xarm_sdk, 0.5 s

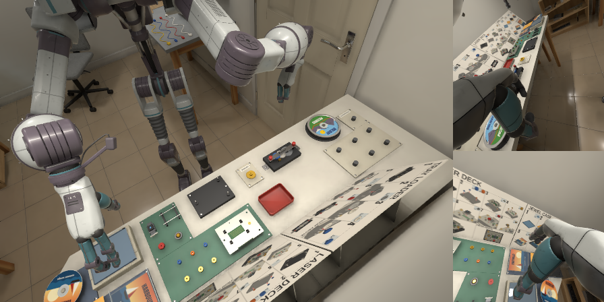R 798 -92 292, 0 0 -100, 100 0 0, 119, tips 21 -14 152, 30 130 154, 6 130 155. L 265 564 101, 1 3 -100, -81 59 1, 27, tips 24 -25 133, 25 -91 135, 8 -54 93. Base. Camera 1064 196 849, -61 5 -79, 21 97 -11
right.set_servo_cartesian([798.1, -91.9, 292.3, -180.0, 0.0, 90.0])
right.set_gripper_position(850)
right.move_thumb(21.3, -13.5, 151.9)
right.move_index(29.9, 129.6, 153.6)
right.move_middle(5.7, 130.3, 154.5)
left.set_servo_cartesian([264.5, 563.5, 101.4, 179.3, 1.7, -126.0])
left.set_gripper_position(196)
left.move_thumb(24.3, -25.0, 132.9)
left.move_index(25.0, -91.3, 135.0)
left.move_middle(8.4, -54.3, 92.7)
base.move(0.0, 0.0, 0.0)

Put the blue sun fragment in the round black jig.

finish()
